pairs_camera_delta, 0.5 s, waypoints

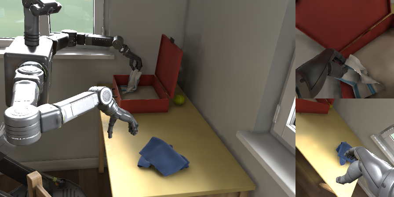R -112 142 1214, -9 90 43, 85 -16 51, 81, tips 15 -1 124, 21 94 126, 4 95 125, -12 95 122, -27 94 107. L -80 -185 1943, 1 90 44, -98 10 -17, 1, tips 14 -41 122, 21 -57 125, 4 -58 124, -13 -53 122, -27 -55 110. Base. Camera 818, 8 -90 -43

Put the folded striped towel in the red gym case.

R: position x=+0 y=+0 z=+0 rotation rx=+0.1 ry=+0.0 rz=+0.0 index index_x=+0 index_y=-1 index_z=+0 middle middle_x=+0 middle_y=+0 middle_z=+0 ring ring_x=+0 ring_y=+0 ring_z=+0 little little_x=-1 little_y=+2 little_z=+0 | L: position x=+55 y=+59 z=+44 rotation rx=+0.9 ry=+1.2 rz=-3.1 grip=-1 thumb thumb_x=+3 thumb_y=-11 thumb_z=-4 index index_x=+0 index_y=+8 index_z=-3 middle middle_x=+0 middle_y=+3 middle_z=-1 ring ring_x=+0 ring_y=+0 ring_z=+0 little little_x=+0 little_y=+0 little_z=+0
